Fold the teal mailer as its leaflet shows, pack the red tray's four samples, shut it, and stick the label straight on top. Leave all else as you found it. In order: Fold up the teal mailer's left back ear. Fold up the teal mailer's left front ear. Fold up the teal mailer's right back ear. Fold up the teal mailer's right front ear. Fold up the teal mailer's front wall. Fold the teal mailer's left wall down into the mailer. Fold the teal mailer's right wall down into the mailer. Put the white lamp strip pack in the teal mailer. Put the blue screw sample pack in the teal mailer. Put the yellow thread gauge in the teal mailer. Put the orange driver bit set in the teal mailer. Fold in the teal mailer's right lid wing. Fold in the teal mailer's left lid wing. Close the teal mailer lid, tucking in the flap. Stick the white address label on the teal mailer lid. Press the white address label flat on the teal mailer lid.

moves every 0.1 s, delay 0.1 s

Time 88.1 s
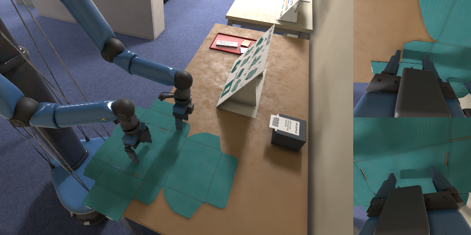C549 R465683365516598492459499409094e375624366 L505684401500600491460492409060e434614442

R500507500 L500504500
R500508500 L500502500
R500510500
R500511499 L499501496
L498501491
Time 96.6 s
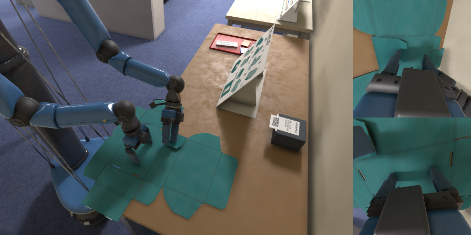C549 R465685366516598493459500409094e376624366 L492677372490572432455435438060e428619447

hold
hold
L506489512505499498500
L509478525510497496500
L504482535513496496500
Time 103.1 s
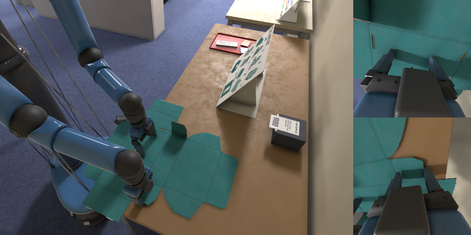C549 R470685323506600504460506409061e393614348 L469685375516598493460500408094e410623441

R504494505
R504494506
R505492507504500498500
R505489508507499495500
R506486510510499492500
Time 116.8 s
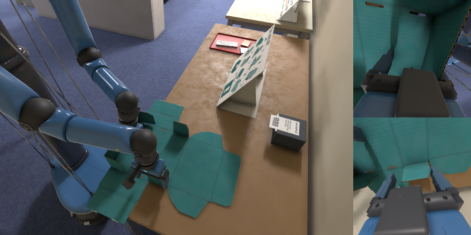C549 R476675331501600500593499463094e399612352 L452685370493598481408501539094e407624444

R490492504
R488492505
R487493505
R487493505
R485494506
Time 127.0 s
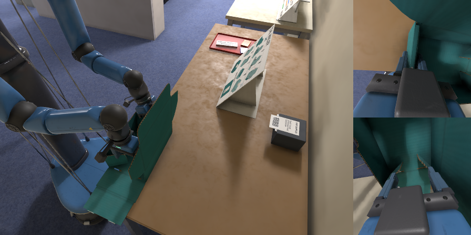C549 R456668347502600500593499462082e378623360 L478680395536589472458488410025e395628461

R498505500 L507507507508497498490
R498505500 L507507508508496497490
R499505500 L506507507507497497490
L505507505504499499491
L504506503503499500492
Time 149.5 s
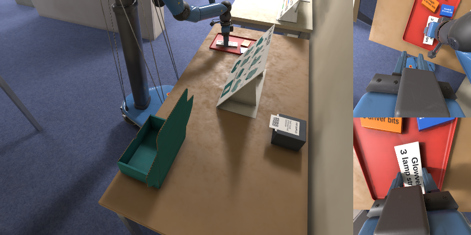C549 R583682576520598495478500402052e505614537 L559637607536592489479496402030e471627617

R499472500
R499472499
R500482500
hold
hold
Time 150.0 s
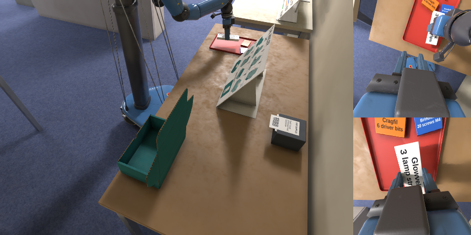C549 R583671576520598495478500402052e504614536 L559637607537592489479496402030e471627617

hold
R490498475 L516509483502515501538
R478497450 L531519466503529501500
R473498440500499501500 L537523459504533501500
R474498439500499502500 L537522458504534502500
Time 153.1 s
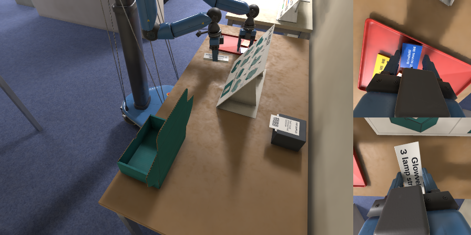C549 R555669512517598496480500402052e467628511 L608685555497598480401500517061e537608595

hold
hold
L500499500500500500460
L500497500500500500490
L500487500500500500490
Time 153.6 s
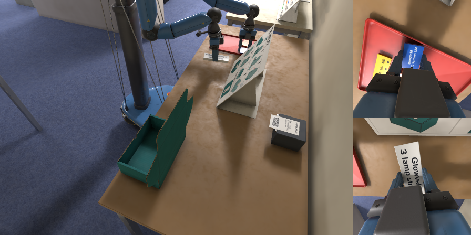C549 R555669512517598496480500402052e467628511 L608684555497598480401500517047e537608595

L500477500500500500490
L499472500
L499473500
L500484500
L500495500
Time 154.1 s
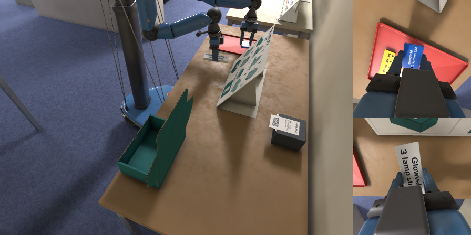C549 R555669512517598496480500402052e467628511 L608672555497598480401500517047e535610596

hold
hold
hold
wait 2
R483487503 L479500518
R467475507 L458500535
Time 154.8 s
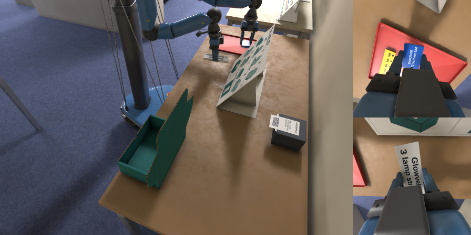C549 R555669512517598496480500402052e467628511 L608672555497598480401500517047e535610596

R460471509 L448500542
R462473508 L447498542
R476483505 L448500541
L453501537
L472501523
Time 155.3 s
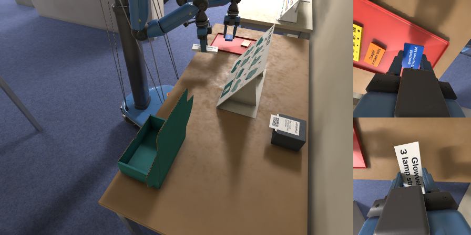C549 R537656516517598496480500402052e454627509 L579672578497598479401501516047e502626612

hold
hold
L500500500
R499499500
hold
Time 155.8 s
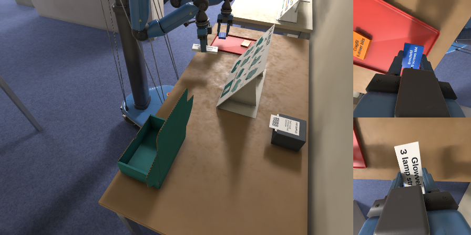C549 R538656515517599496480500402052e454627509 L575672582496598480401500517047e500626612

R499499500 L499499501
R499499500
hold
hold
L499499500
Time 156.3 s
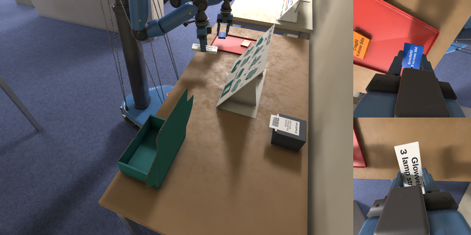C549 R538656515517598496480500402052e454627509 L575672582496598480401500517047e500626613

B500496496
B501488490
B502480482
B502472475
B502464469
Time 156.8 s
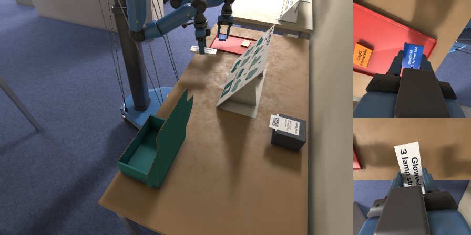C549 R535656507517598495476499403052e451627505 L574672572496598479402500521047e500626607

B503457463
B503452457
B503448453
B503444450
B503440447
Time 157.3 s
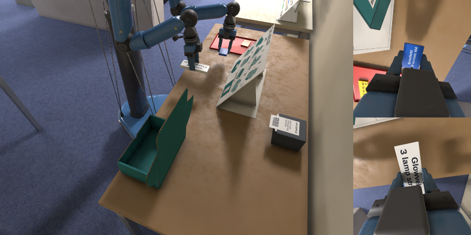C549 R517656464516598493460499409052e434627476 L568672521492598481407500538047e501626567

B502438445
B502438444
B502438444
B503439446
B503442449
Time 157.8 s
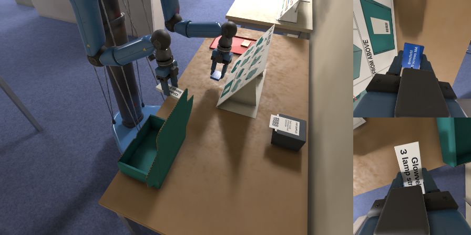C549 R490656423514599490443500418052e413627454 L550672469489598483416500555047e495626532

B503446451
B503451455
B503457461
B502462466
B502469473
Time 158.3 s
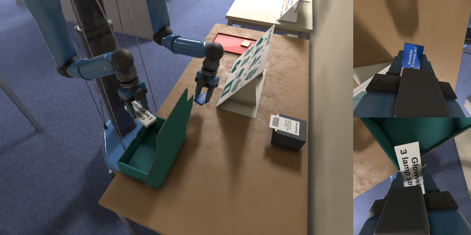C549 R459656392512599488430500429052e388627435 L527672427486598485427500568047e483626497

B502477480
B501485486
hold
hold
hold
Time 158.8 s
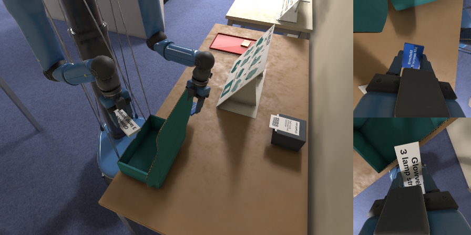C549 R448656383512598487426500433052e377627429 L517672415485598486431500572047e476626484

hold
hold
hold
R514500476500491499500
R529500454499482499500
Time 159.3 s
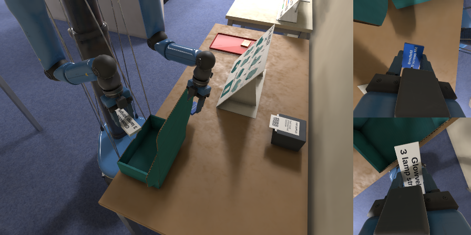C549 R449656382512598487427500432052e378627429 L518672415485598486431500572047e476626484

R535499445499480499500
R535501446499480498500
R534509452499482498500
R530519461499487498500
R522531476499493499500
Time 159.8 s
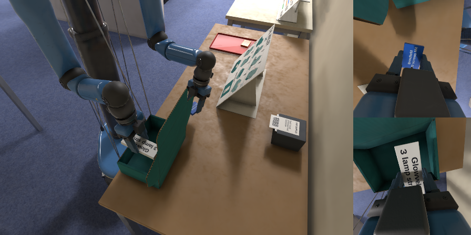C549 R468659355518598492456501410052e399626412 L518672415485598486431500572047e476626484

R514540490
R506543498
R502541501
R500533501
R499523501499500500514
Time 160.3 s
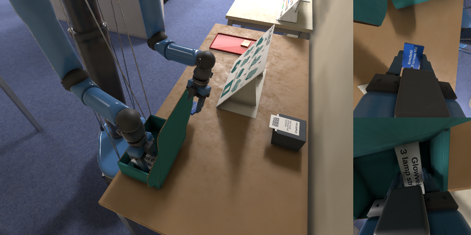C549 R473680350519598492459501409052e403625408 L518672415485598486431500572047e476626484

R499511501499500500509
R499503501
hold
hold
hold
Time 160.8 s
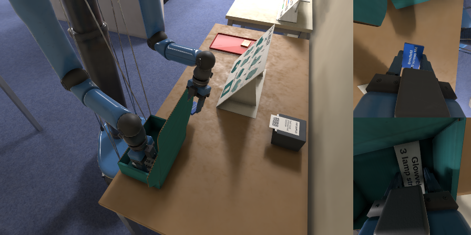C549 R473685350519598491459500409061e403625409 L518672415485598486431500572047e476626484

hold
hold
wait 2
R501500499
hold
R501500500
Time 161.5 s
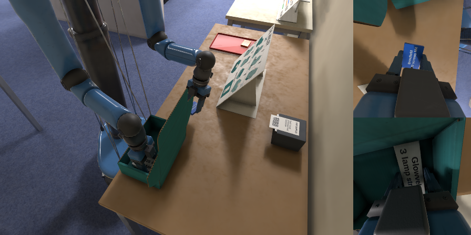C549 R473685350519598491459500409061e403625409 L518672415485598486431500572047e476626484

hold
hold
R499483501 L476484497500485500500
R498466501 L452470493500470500500
R495455502 L445470487500465500500
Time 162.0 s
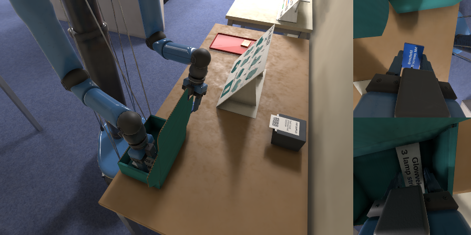C549 R473678350519598491459500409061e403625409 L508666413489598483416500555047e471627488

R491452501 L449475481500463501500
R483461493 L462484479500462501500
R475474482 L475492480500462501500
R467488471 L480495479499462501500
R464496467 L480496478499462500500
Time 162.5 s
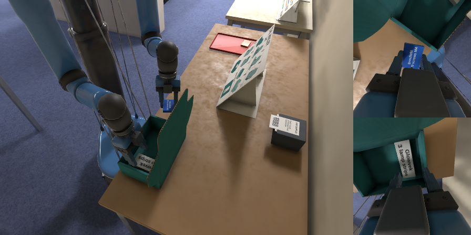C549 R462660343519598491459500409061e401625407 L489658403503598480401500486047e469627488

R476499479 L480496476500462500500
R491500493 L480497475500462500500
L481498476500461501500
R501500500500500500500 L482500476499462501500
L486504476499466500500
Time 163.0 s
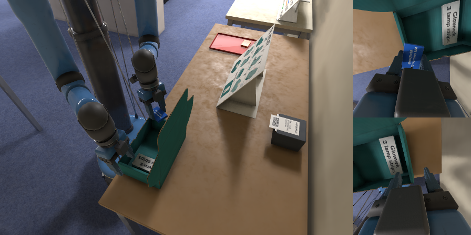C549 R456660338519598491459500409061e400625405 L479657391515598486431500428047e468626476

R500500500 L491511478500471500500
L501527483500483501500
L509542490
L508547496499499500500
L504544500
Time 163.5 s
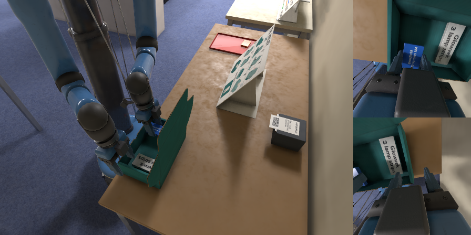C549 R456660338519598492459500409061e400625405 L478674381519598493460501408047e467623466

L501534501
L500523501499501500515
L500511500500501500509
L500503500
hold
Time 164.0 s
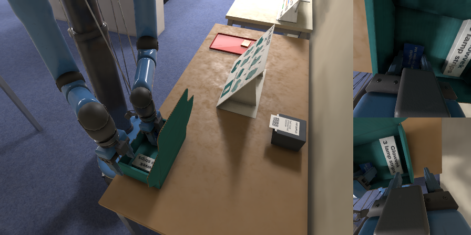C549 R456660338519598492459500409061e400625405 L479685381519598492459501409047e467623466

hold
hold
hold
hold
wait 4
R484492518 L499480500
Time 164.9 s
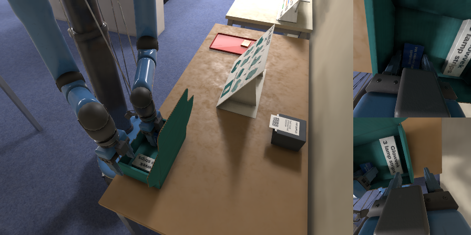C549 R456660338519598492459500409061e400625405 L479685382519598492459500409056e467623466

R467484536499500499500 L498459501
R461480543 L494444503
R461480544499500499500 L491441505
R462481543499500499500 L494461503
R465483539499500500500 L498487501
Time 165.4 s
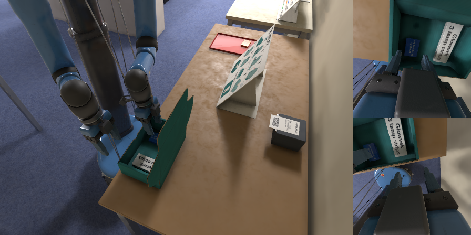C549 R438651357521597489459499409061e385628426 L476661383519598491459500409056e466622465

R479489524
L501500499
hold
hold
B500501500
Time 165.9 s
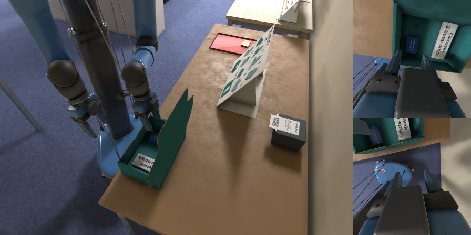C549 R431647366521597489459498409061e381627432 L476660383519598492459500409056e466622465

B500505504
B501513511
R501499502 B502522519
B503530526
B504538533
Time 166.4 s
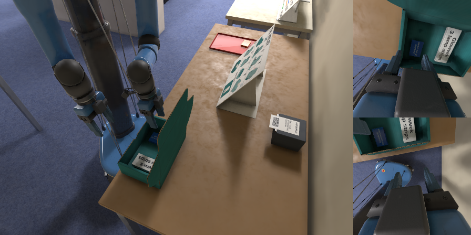C549 R440647370522597490463499407061e391627436 L485660389520598493463501407056e474622473

B504546539
B504552544
L500499502 B504557549
B504561552
B504564555
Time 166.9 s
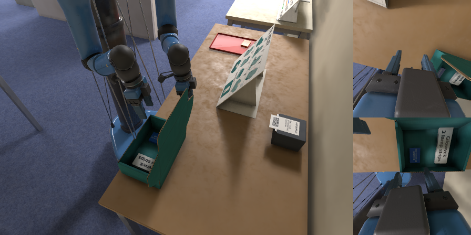C549 R475647391523597493477499403061e414627448 L516660416520598496477501403056e491622495

B504566557
B504566557
B504565556
R499500500500500499500 B504562554
B504559551
